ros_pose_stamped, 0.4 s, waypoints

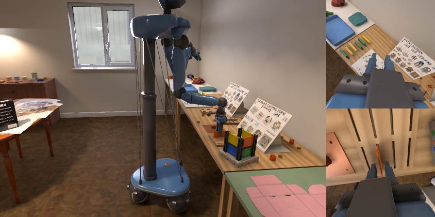R 345 -398 869, 0 0 -100, -10 -100 0, 26. L 481 448 1315, 66 38 -65, 50 -87 0, 26. Base. Camera -366 -1728 1523, 20 93 -31, 98 -21 1
right_pose: {position: {x: 0.3447, y: -0.3983, z: 0.8695}, orientation: {x: -0.999, y: 0.048, z: 0.000, w: 0.000}}
right_gripper: {position: 0.0260}
left_pose: {position: {x: 0.4814, y: 0.4479, z: 1.3150}, orientation: {x: -0.877, y: -0.235, z: -0.405, w: 0.108}}
left_gripper: {position: 0.0259}
base: {forward: 0.0000, left: 0.0000, turn_left: 0.000}

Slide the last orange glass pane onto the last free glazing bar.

right_pose: {position: {x: 0.3447, y: -0.3982, z: 0.8656}, orientation: {x: -0.999, y: 0.044, z: 0.000, w: 0.000}}
right_gripper: {position: 0.0027}
left_pose: {position: {x: 0.4814, y: 0.4478, z: 1.3150}, orientation: {x: -0.877, y: -0.235, z: -0.405, w: 0.108}}
base: {forward: -0.0001, left: 0.0001, turn_left: 0.000}
